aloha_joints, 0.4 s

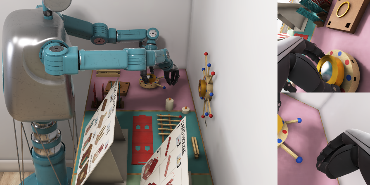R joints 96 10 -114 62 77 -34 34, 644 -18 65, 2 -1 -100, 85 52 1, 0, tips 16 45 121, 20 56 124, 4 58 124. L joints 69 6 -35 38 73 -98 -121, 569 100 50, 18 -18 -97, 70 71 -1, 62, tips 15 -8 124, 22 -85 125, 3 -85 125. Torso joints 287. Base. Camera -51 -1600 1067, 27 81 -52, 95 -31 1
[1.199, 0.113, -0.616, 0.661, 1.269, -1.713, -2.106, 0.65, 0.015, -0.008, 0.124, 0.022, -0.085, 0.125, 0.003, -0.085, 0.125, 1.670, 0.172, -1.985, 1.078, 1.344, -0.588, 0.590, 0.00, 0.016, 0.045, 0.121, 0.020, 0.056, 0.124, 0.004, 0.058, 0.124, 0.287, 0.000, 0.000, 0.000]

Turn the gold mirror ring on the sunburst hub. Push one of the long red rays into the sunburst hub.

[1.063, 0.196, -0.556, 0.970, 1.250, -1.629, -1.780, 0.50, 0.016, -0.030, 0.122, 0.021, -0.071, 0.124, 0.004, -0.077, 0.124, 1.821, 0.480, -2.079, 1.536, 1.254, -0.493, 0.487, 0.12, 0.015, 0.034, 0.125, 0.021, 0.059, 0.125, 0.004, 0.061, 0.125, 0.286, 0.000, 0.000, 0.000]
